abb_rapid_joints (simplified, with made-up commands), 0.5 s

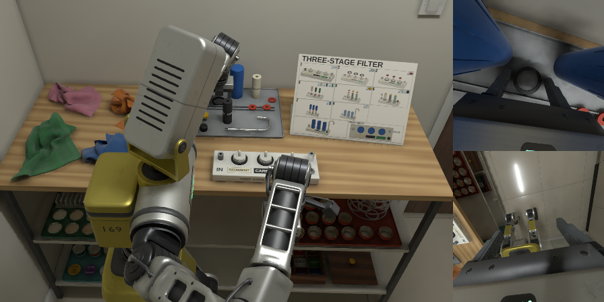R joints 132 44 -94 117 -52 98 -105, 309 -144 1169, 0 0 -100, 0 -100 0, 110. L joints -52 124 -59 73 39 27 -9, 154 757 868, -1 31 -95, 100 4 0, 70. Torso joints 419. Base. Camera 193 -676 1938, 0 72 -69, 100 1 1
T_ROB_R: MoveAbsJ [131.9,43.8,-94.2,117.2,-51.6,98.0,-104.9], v10, fine, tool0;
T_ROB_R: g_MoveTo 110.0;
T_ROB_L: MoveAbsJ [-51.7,123.8,-58.9,72.7,38.6,27.4,-8.7], v10, fine, tool0;
T_ROB_L: g_MoveTo 70.1;
Set_torso [419.2];
Set_base [0.0,0.0,0.0];

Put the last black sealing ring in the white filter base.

T_ROB_R: MoveAbsJ [131.9,43.7,-94.2,117.1,-51.6,98.0,-104.9], v10, fine, tool0;
T_ROB_L: MoveAbsJ [-51.8,123.6,-58.8,72.5,38.6,27.4,-8.7], v10, fine, tool0;
T_ROB_L: g_MoveTo 46.1;
